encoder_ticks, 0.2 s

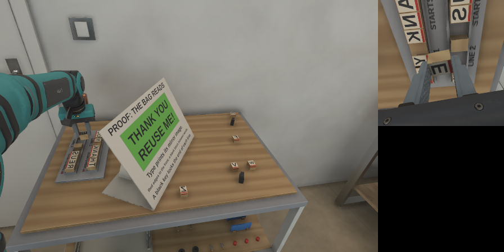R joints -7 10 98 1 62 -7, 783 91 104, 17 4 -99, -23 97 0, 29. Camera 47 -225 631, 82 -11 -56, -9 -99 5
1969,2166,3162,2059,2749,1970,29

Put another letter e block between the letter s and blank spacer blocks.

1928,2150,3213,2032,2715,2113,20
